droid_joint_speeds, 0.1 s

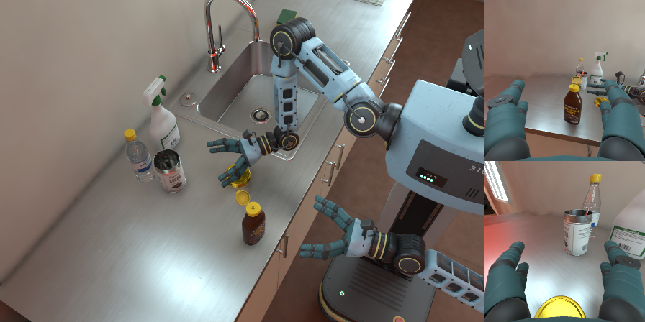R joints 36 122 -115 132 -54 -77 -111, 233 -597 91, 72 -67 -17, -68 -73 -1, 112, tips 19 -66 131, 19 66 131, -19 66 131, -19 -66 131. L joints 47 12 -73 111 -146 19 -73, 360 -242 226, 18 -98 0, -98 -18 1, 112, tips 19 66 131, 19 -66 131, -19 -66 131, -19 66 131. Torso joints 749. Camera 824 -126 1138, -49 -32 -81, -49 87 -4

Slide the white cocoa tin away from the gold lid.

[0.10, -0.13, 0.33, -0.28, 0.67, 0.30, -0.26, 0.00, 0.000, 0.000, 0.000, 0.000, 0.000, 0.000, 0.000, 0.000, 0.000, 0.000, 0.000, 0.000, -0.01, 0.00, 0.00, 0.01, -0.01, 0.00, 0.00, 0.00, 0.000, 0.000, 0.000, 0.000, 0.000, 0.000, 0.000, 0.000, 0.000, 0.000, 0.000, 0.000, 0.000]
